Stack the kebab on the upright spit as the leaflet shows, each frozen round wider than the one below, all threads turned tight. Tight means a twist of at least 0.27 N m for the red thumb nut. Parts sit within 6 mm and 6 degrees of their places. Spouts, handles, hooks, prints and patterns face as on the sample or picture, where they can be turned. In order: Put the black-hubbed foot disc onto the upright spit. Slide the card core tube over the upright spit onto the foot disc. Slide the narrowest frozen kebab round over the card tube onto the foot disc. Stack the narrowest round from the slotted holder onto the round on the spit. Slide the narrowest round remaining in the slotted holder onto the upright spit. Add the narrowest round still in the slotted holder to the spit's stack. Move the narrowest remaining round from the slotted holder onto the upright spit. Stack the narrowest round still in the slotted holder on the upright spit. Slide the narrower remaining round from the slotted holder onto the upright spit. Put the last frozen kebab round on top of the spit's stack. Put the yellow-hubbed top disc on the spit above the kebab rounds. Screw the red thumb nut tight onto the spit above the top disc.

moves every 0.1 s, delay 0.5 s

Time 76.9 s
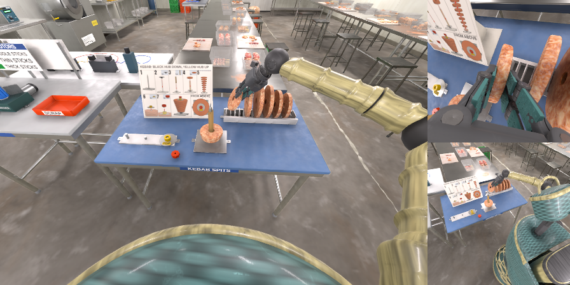C547 R529602429453579540587548508020e641573323 E506547

R488479479497496518500
R485481478496497518500e505525491
R482486476496497518500
R479491474496497518500
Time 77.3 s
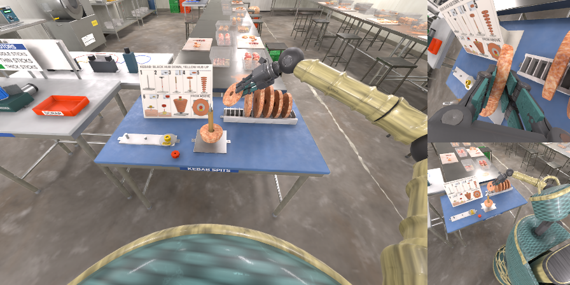C547 R528592422432565533571569512020e647579317 E506547

R477497473496498519500
R475503471496499518500
R474512470495499518500
R475517472495500517500
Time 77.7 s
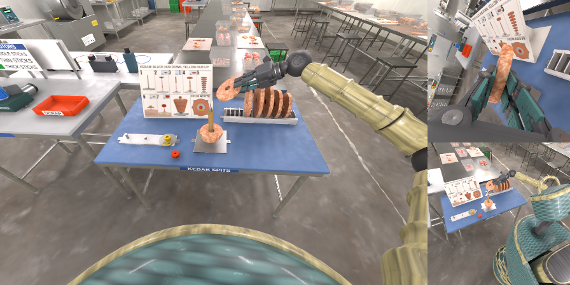C547 R523583413416547526551586511020e651588313 E506547

R482516480495501514500
R490510489497501509500
R496506495498500505500
hold
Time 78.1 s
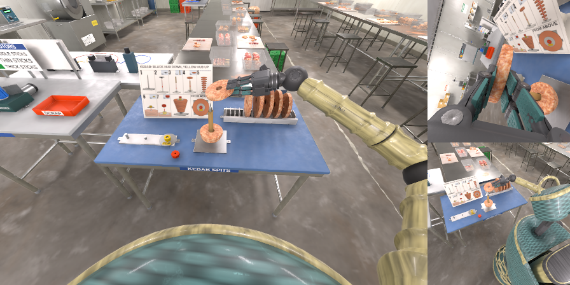C547 R514582401405524522526596506020e652600308 E506547

hold
R499499499
hold
hold
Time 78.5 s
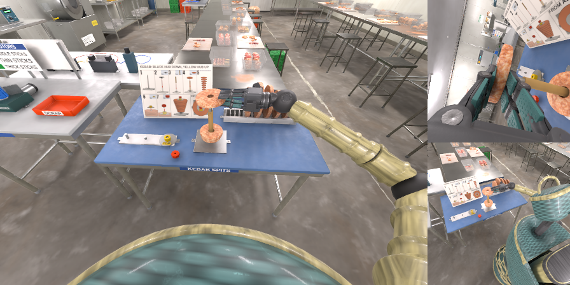C547 R506588393403507522507600500020e651613304 E506547

R499508499
R499517498501500501500
R499524499
R500526500
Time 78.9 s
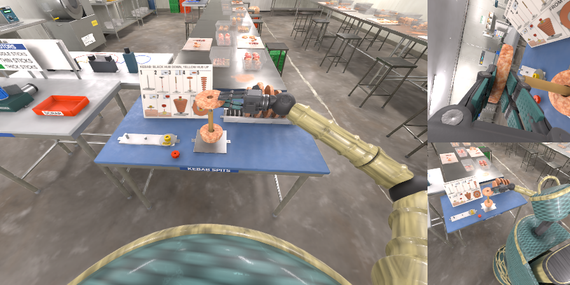C547 R506588392402505521505600498020e650615304 E506547

R500524500
R499523499
R499529499
R500537500
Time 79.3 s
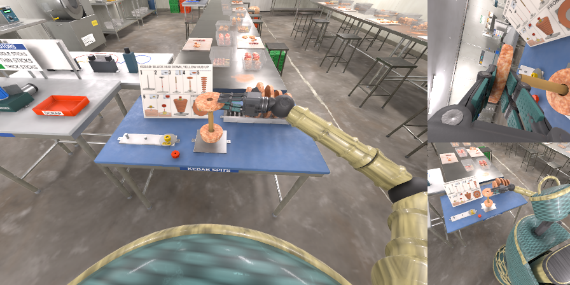C547 R506592392402505521505600499020e650617303 E506547

R500550500
R500540501
R499529499
R499519499
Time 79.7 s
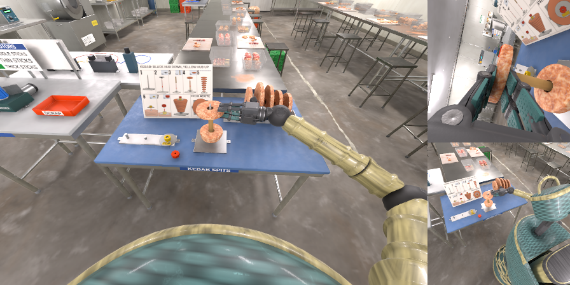C547 R506603392402505521505600499020e649624300 E506547

R500509499
hold
hold
hold
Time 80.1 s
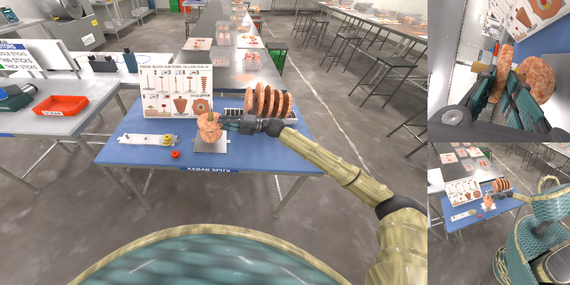C547 R506620392402505521505600499020e646634296 E506547

hold
R499500500500500500513
hold
R500499500
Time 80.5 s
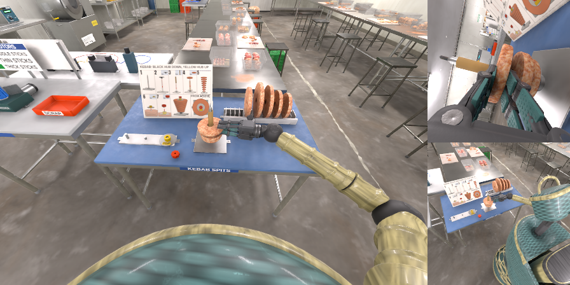C547 R506625392402505521505600499020e646637294 E506547

hold
hold
hold
R503500499
R508500498
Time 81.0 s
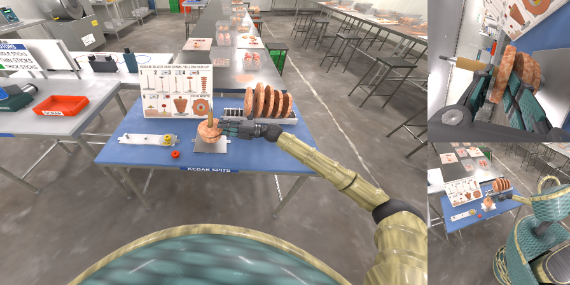C547 R506625392402505521505600499034e646637294 E506547

R512501497
R512503497
R511505497
R512508497
R514506498500501498500
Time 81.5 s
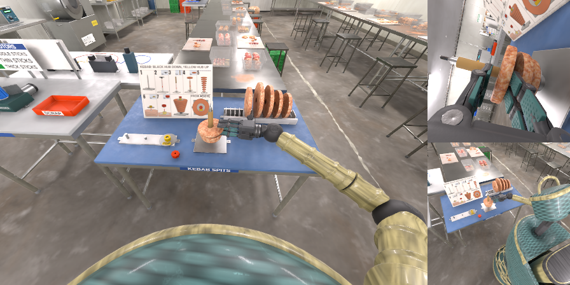C547 R506625392402505521505600499033e646637294 E506547

R514501499500502494500
R513497502500503489500
R514494506500504485500e519455509
R517490511500504482500e518447512
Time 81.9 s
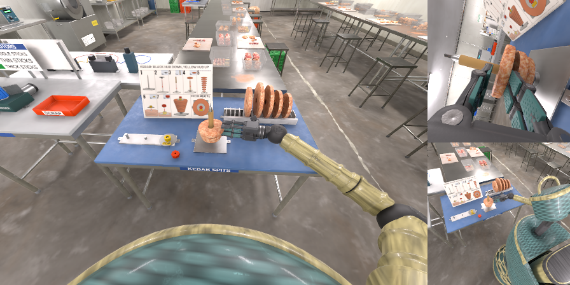C547 R511626391402505521505600499033e648638290 E506547

R519487513500504481500e515445513
R522484515500504481500e512448511
R526482516500504481500e509453509
R530480516500504480500e507457507
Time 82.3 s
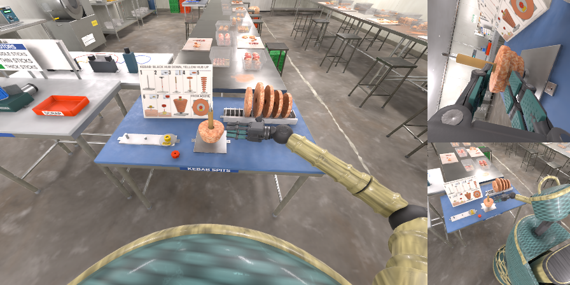C547 R517627390404513524513599499033e653630288 E506547

R533479516501504480500
R536479516501503481500
R539478516501503481500
R542480516501502481500
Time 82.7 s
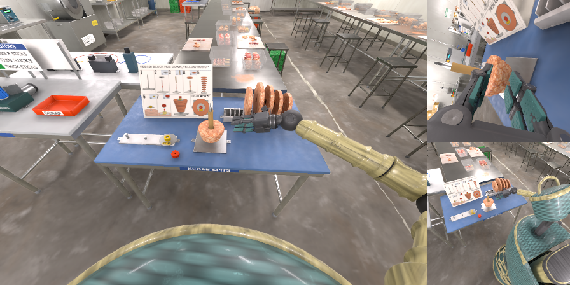C547 R525622396412537530538592498033e660609293 E506547

R544481516501502481500e501477502
R547483516501502481500
R549485517502501480500
R549489518502501480500
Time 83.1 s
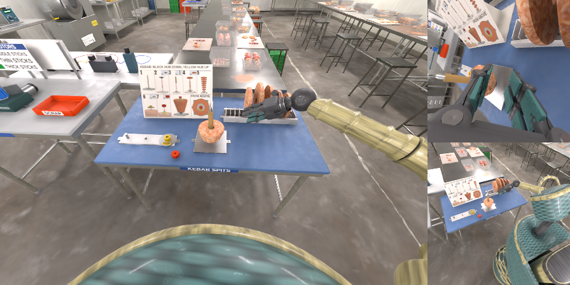C547 R539614403428559536562578496033e663592295 E506547

R549492520502501481500
R548496522502501481500e497488505
R545499523503501480500e495492508
R538502522503501480500
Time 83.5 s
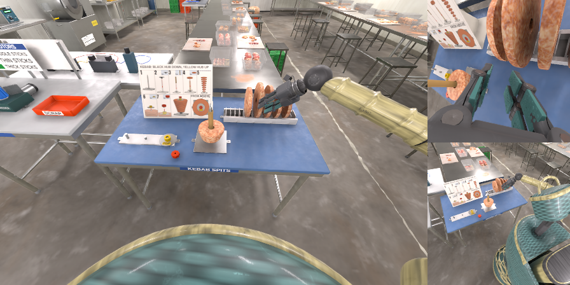C547 R559606410448576539581558495033e664581295 E506547

R531505521502501481500
R522506517502501483500
R511506511502500487500
R503505505501500492500
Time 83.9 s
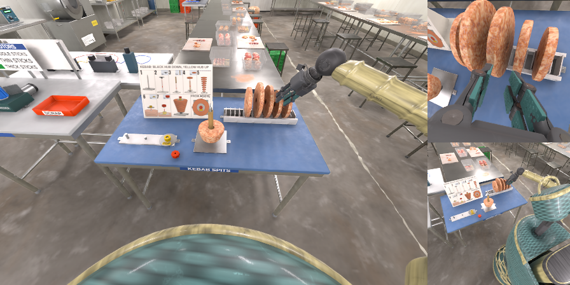C547 R580602419472586543594533495033e663573296 E506547

R499502502501500496500
hold
hold
hold
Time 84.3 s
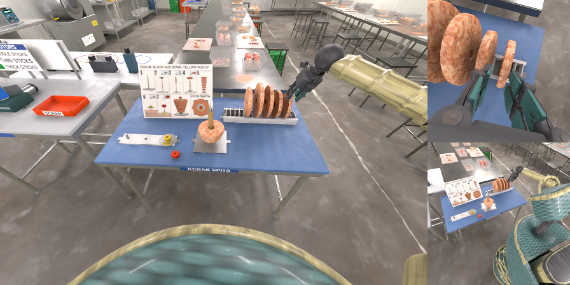C547 R595603428496589546600507494033e660570300 E506547

R499508504
R500515508
R500520511499500500500
R500520511
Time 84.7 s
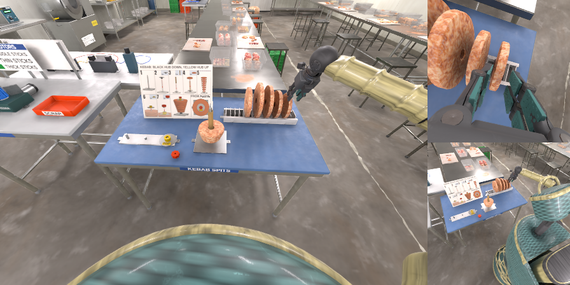C547 R596604429503588547600500494033e659569302 E506547

R499517509
R499512505
R500506502
hold
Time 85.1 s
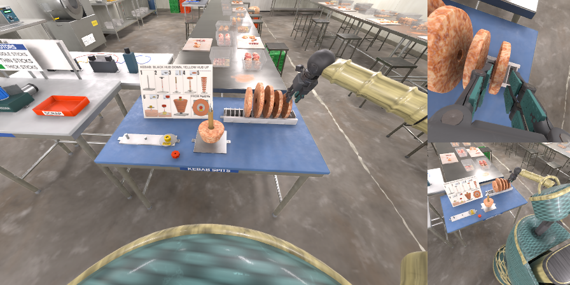C547 R596609431503588547600500494033e659570303 E506547

hold
hold
hold
hold
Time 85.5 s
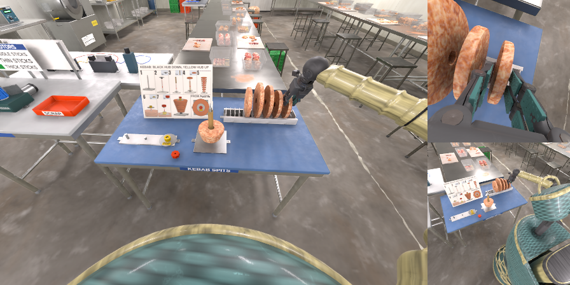C547 R596615435503589546600500494033e657572306 E506547

R499498500
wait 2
R500500500
hold
R500500500500500500467
hold
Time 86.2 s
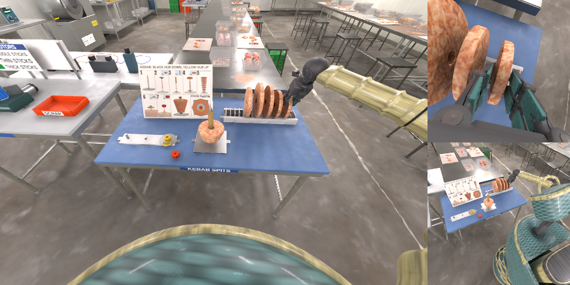C547 R596615435503588547600500494033e657573306 E506547

R499499500
hold
hold
hold
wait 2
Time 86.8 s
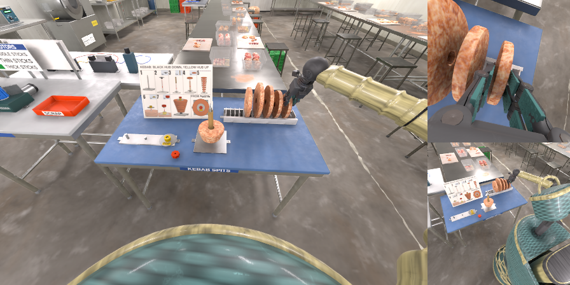C547 R596615435503588546600500494020e657573306 E506547

R499498500
R499490500e500501500
R500480499
R502475494499500502500
R505473487498500504500
R508468478497499508500
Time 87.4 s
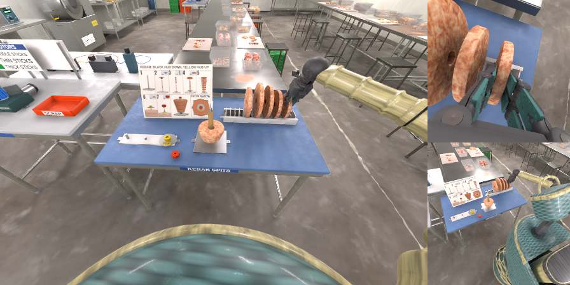C547 R596615435503589546600500494020e657572306 E506547

R508462471496498512500
R503457467496497516500
R495458466497497517500e515499475
R487462468498496518500
